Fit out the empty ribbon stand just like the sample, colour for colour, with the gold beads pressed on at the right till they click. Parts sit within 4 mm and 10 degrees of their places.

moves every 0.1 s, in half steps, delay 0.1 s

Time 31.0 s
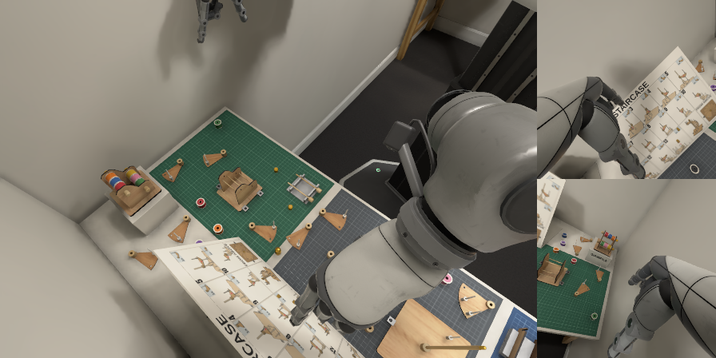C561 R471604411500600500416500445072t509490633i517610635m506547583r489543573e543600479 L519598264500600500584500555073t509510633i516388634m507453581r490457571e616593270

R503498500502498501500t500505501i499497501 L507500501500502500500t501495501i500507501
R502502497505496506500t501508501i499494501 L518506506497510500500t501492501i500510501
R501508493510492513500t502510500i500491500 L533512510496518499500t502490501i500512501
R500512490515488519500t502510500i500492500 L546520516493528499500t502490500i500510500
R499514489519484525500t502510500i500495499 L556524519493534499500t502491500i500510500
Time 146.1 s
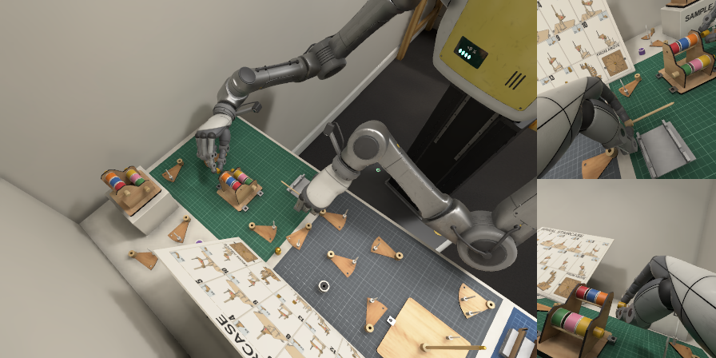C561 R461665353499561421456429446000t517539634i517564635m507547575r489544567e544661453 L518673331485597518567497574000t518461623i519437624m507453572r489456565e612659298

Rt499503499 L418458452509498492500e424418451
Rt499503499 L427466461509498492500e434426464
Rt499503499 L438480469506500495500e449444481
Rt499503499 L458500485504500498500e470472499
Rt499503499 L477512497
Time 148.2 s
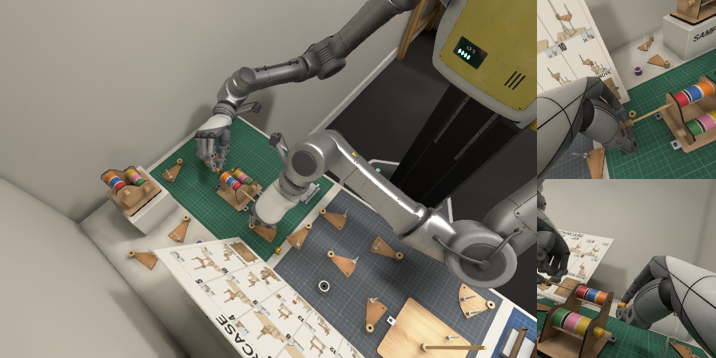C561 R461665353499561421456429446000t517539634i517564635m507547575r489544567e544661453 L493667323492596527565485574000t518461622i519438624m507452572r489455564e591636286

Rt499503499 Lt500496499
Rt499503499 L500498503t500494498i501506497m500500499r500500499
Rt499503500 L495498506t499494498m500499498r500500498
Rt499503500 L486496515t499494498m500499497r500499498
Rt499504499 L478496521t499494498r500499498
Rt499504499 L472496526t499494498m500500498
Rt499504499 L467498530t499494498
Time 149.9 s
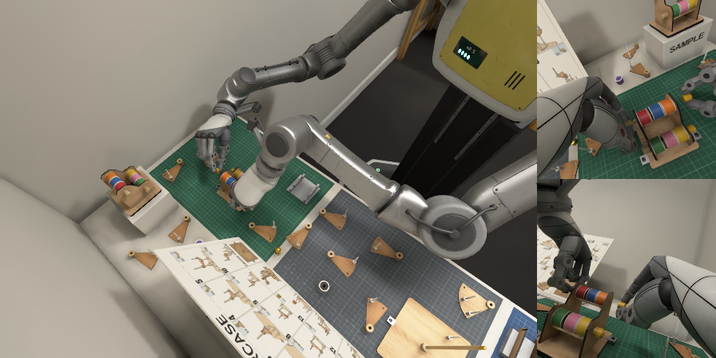C561 R461665353499561421456429446000t517539634i517564635m507547575r489544567e544661453 L481667333492596527566485574000t518461622i519438623m507452568r489454560e581632298

Rt499503499 Lt499494498
Rt499503499 Lt499494498
Rt499505498i501496499 L503498500t499493497i501507497
Rt500510497i502491498m500500499r500500499 L500498503t499492497i501508497
Rt500512497i502489497m500500497r500500497 L496498505t499492497
R504498498497498498500t500511497 L495496506t499492498
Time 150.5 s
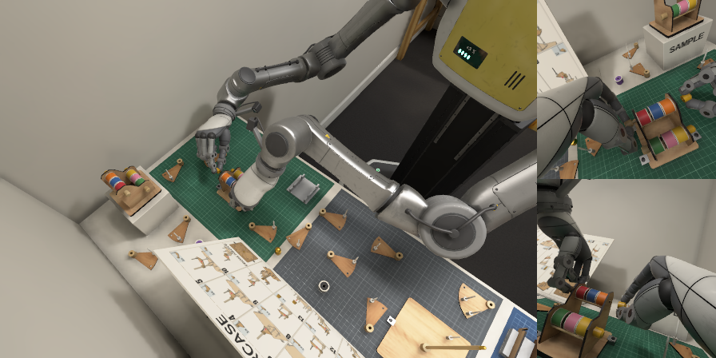C561 R461665353499561421456429446000t517540634i518563635m507547575r489544567e544661453 L481667333492596527566485574000t518461622i519438623m507452568r489454560e581632298

R505498496494496495500t499511496i501489496m500500497r500501497 L495496506t499492497
R508498493494496495500t499511496m500500497r500501497 Lt499492497e492490501
R509498492t500511496m500500497r500501497 Lt499492497
R511498493t500511496m500500497 L503498500t499492497
R511498493t500511496m500501498r500501498 Lt499492497
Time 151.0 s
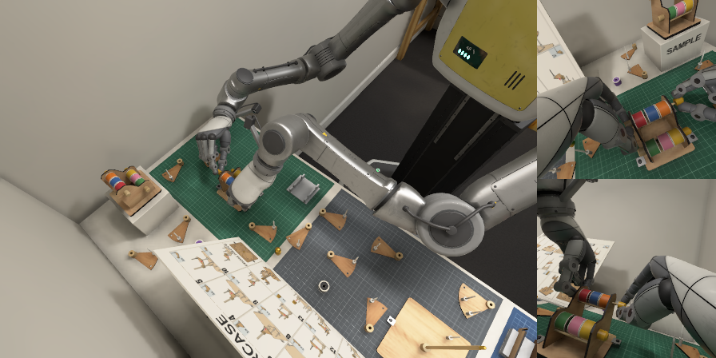C561 R462665352503558419455428447000t517540634i517563635m507548570r489545562e544662452 L480667334492596527566485574000t518461622i519438624m507452568r489454560e579630298

R509498495t500511496m500501498 Lt499492497
R511498493t500511497r500501499 Lt499492497
R511498493t500511497 Lt499492497
R511498493t500511497 Lt499492497
Rt500512496 Lt499492497
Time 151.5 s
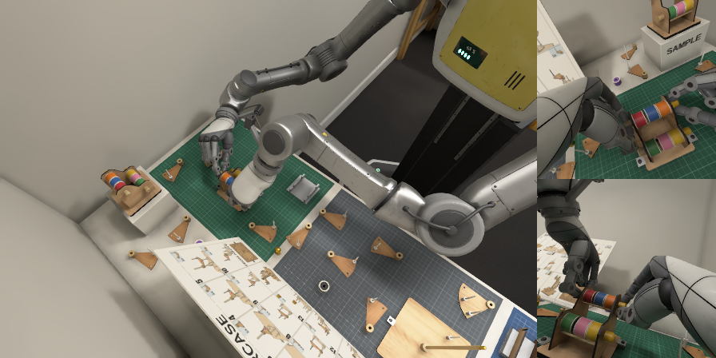C561 R464665350503558419455428447000t517540634i517562635m507549568r489546560e545662451 L480667334492596527566485574000t518461622i519438624m507452568r489454560e579630299

Rt500512496 Lt499492497
R501498498t500511496 Lt499492497
R499498502t499511496 Lt499492497
R498498503t499511496 Lt499492497
R496496505t499511497 Lt499492497
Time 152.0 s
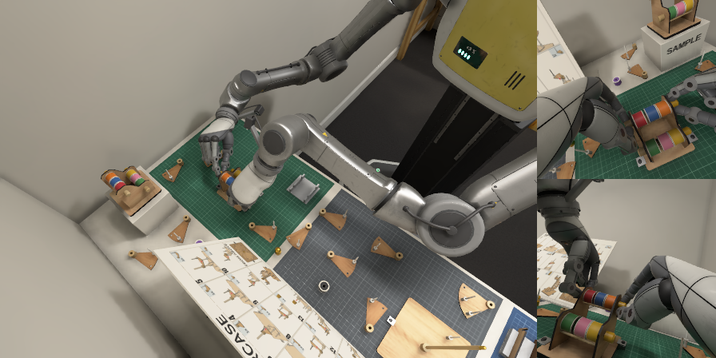C561 R464665350503558419455428447000t517540634i517563635m507549568r489546560e545662451 L480667334492596527566485574000t518461622i519438624m507452568r489454560e580631298

Rt499511497 Lt499492497
Rt499511496 Lt499492497
R500498503t499511496 Lt499492497
Rt499511496 Lt499492497
Rt499508497i501492497 Lt499494498i501506497
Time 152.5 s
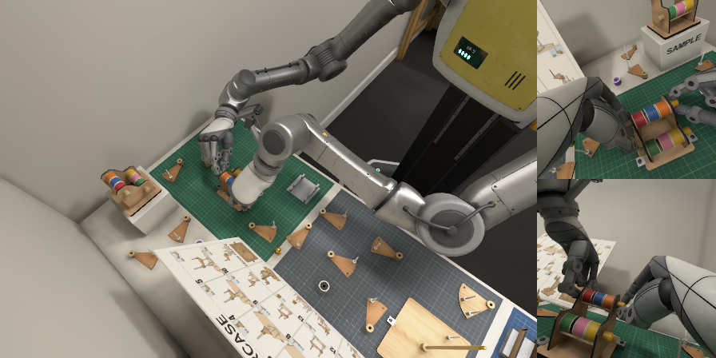C561 R463665350503558419455428447000t517540634i517563635m507549568r489546560e545662451 L480667334492596527566485574000t518461622i519438624m507452568r489454560e579630299

Rt500503499i501497499 Lt500498499i501502499
Rt500499500i500501500 Lt500501500i500499500
hold
Rt500499500i500501500 Lt500501500
Rt500499500i500501500 Li500499500
Rt499497500i499503500 Lt500503500i500497500
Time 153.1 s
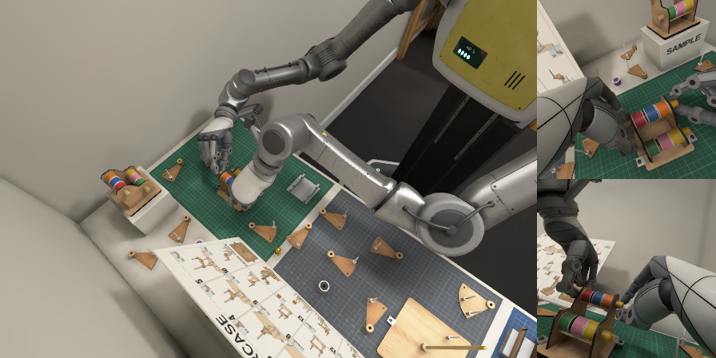C561 R463665351503558419455428447002t516538634i517565635m507549568r489546560e545662451 L480667335492596527566485574003t517463622i519437624m507452568r489454560e579630299

Rt499495500i499504500m500499503r500499503 Lt499505500i499493500m500501504r500501503
Rt499495500m500499505r500499506 Li499495500m500502507r500501506
Rm499499509r500499506 Lm500502508r500501506
Rr500499506 Lm500500507r500501506
Rr500499505 Lm500499505r500501505
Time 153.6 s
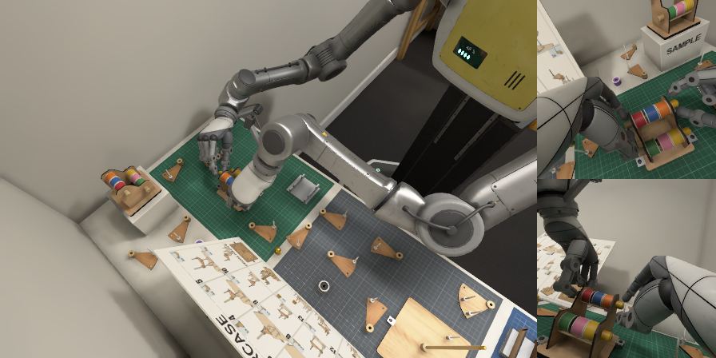C561 R463665351503558419455428447009t516533634i516569635m507547573r489545565e545662451 L480667334492596527566485574009t517468622i518431624m507454574r489455565e579630299

Rm500500502r500498504 Lm500500502r500501504
Rm500500502 Lm500500502
Rm500500502 Lr500501501
R503496502m500500502r500500501 L504496498
R502488514m500500502 L509484492
R504474528t500498500i500502500 L515468484t500501500i500498500
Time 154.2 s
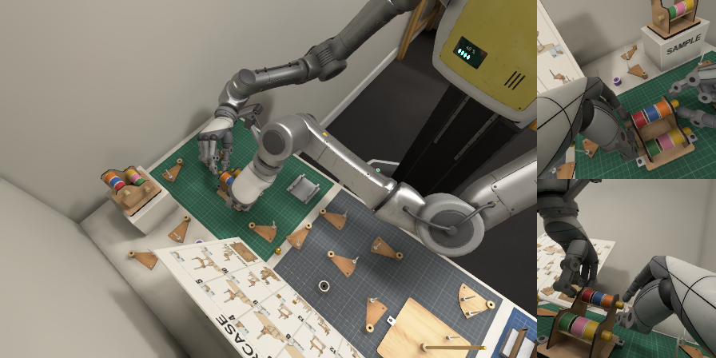C561 R463665351503558419455428447009t516532634i516569635m507547579r489543571e545662452 L480667334492596527566485574010t517468622i518431624m507453580r489457571e579630298

R515454539t499495500i500505500 L522446484t499505500i499495500
R529436541t499491500i500508500 L526430490t499508500i499492500e495470468
R539426535t498490500i499510500e512494540 L530424501t499510500i499490500e489448456
R539428525t498490500i499510500 L532428505t498510501i499491501e486436449
R531442516i500507500 L528444506e488440457
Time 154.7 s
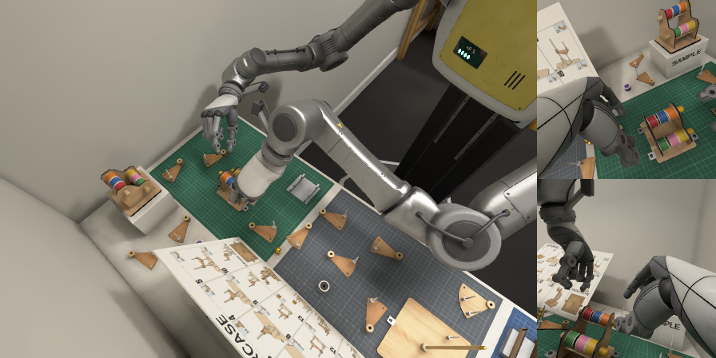C561 R468651360502558419455428447024t514523634i516579636m507547580r489543571e547660461 L485652332491596527565485574024t515477622i517421624m507453580r489457571e580625291

R523460510 L522460504e489448469
R512478504 L513478503i500499500e492468484
hold
R503498500 L503498500
hold
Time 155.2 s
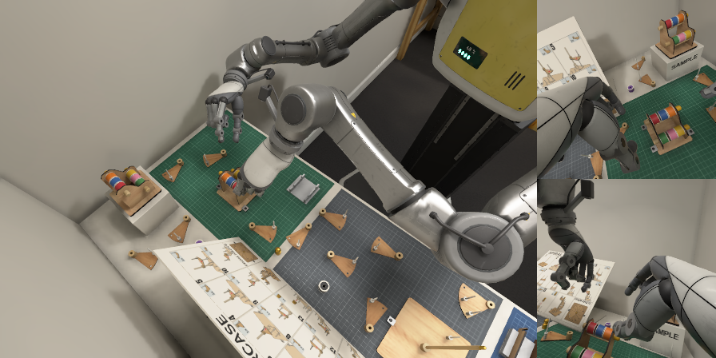C561 R472645362503558419455428447031t513518634i516584636m507547580r489543571e548660465 L489646333491596527565485574031t514482623i516417625m507453580r489457571e578616284

hold
hold
hold
hold
hold
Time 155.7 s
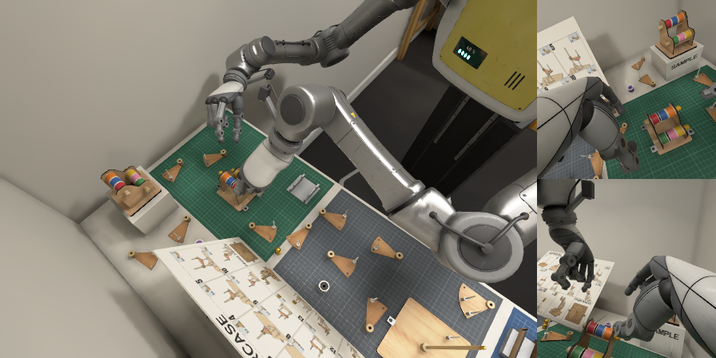C561 R472645362503558419455428447031t513518634i516584636m507547580r489543571e549660465 L489646333492596527566485574031t514482623i516417625m507453580r489457571e578615284

hold
hold
hold
hold
hold
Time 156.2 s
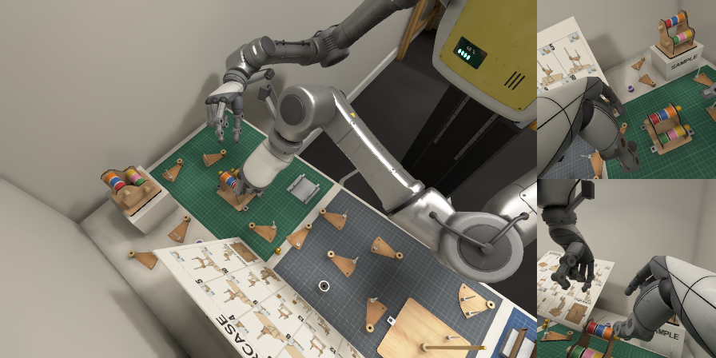C561 R472645362503558419455428447031t513518634i516584636m507547580r489543571e549660465 L489646333492596527566485574031t514482623i516417625m507453580r489457571e578615284

done
